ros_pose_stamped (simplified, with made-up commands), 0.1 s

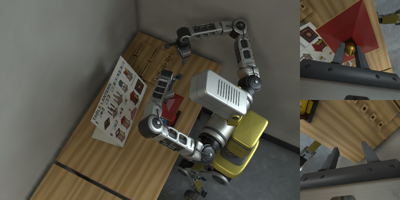R 451 -219 236, 0 0 -100, 86 -51 0, 60. L 376 45 255, 0 0 -100, -83 55 0, 27. Base. Camera -67 761 1856, 28 -36 -89, -81 -59 -1
right_pose: {position: {x: 0.4506, y: -0.2189, z: 0.2357}, orientation: {x: -0.870, y: -0.494, z: 0.003, w: 0.000}}
right_gripper: {position: 0.0603}
left_pose: {position: {x: 0.3756, y: 0.0450, z: 0.2550}, orientation: {x: 0.473, y: -0.881, z: 0.001, w: 0.003}}
left_gripper: {position: 0.0275}
base: {forward: 0.0000, left: 0.0000, turn_left: 0.000}

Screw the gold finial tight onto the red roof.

right_pose: {position: {x: 0.4506, y: -0.2190, z: 0.2356}, orientation: {x: -0.870, y: -0.493, z: 0.003, w: 0.001}}
left_pose: {position: {x: 0.3755, y: 0.0449, z: 0.2550}, orientation: {x: 0.306, y: -0.952, z: 0.000, w: 0.003}}
left_gripper: {position: 0.0235}
base: {forward: 0.0001, left: 0.0000, turn_left: 0.000}
